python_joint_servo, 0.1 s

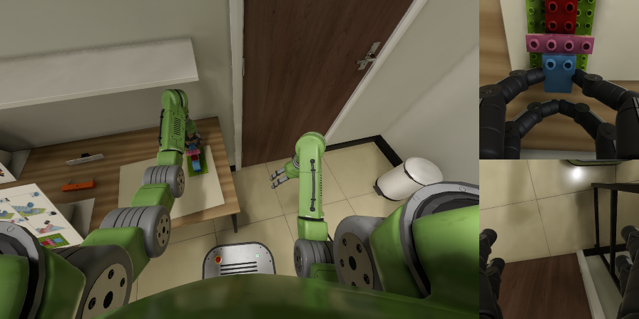R joints 9 -36 65 84 59 -147 -40, 387 -246 102, 0 0 -100, 0 100 0, 126, tips 18 -74 147, 18 74 147, -18 74 147, -18 -74 147. L joints -1 35 13 55 133 130 55, 631 185 97, 0 0 -100, -19 98 0, 24, tips 18 19 146, 18 -21 146, -18 -5 141, -18 5 141. Torso joints 712. Base. Camera 101 -6 784, 52 -5 -86, -9 -100 0
right.servo_j([0.157, -0.629, 1.127, 1.461, 1.035, -2.565, -0.693])
right.gripper.move(0.126)
right.move_thumb(0.018, -0.074, 0.147)
right.move_index(0.018, 0.074, 0.147)
right.move_middle(-0.018, 0.074, 0.147)
right.move_ring(-0.018, -0.074, 0.147)
left.servo_j([-0.025, 0.607, 0.231, 0.966, 2.318, 2.268, 0.968])
left.gripper.move(0.024)
left.move_thumb(0.018, 0.019, 0.146)
left.move_index(0.018, -0.021, 0.146)
left.move_middle(-0.018, -0.005, 0.141)
left.move_ring(-0.018, 0.005, 0.141)
torso.move(0.712)
base.move(0.000, 0.000, 0.000)

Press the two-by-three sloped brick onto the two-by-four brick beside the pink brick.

left.servo_j([-0.025, 0.602, 0.230, 0.970, 2.320, 2.265, 0.970])
left.gripper.move(0.009)
left.move_thumb(0.018, -0.014, 0.128)
left.move_index(0.018, 0.025, 0.117)
left.move_middle(-0.018, 0.022, 0.123)
left.move_ring(-0.018, -0.022, 0.123)
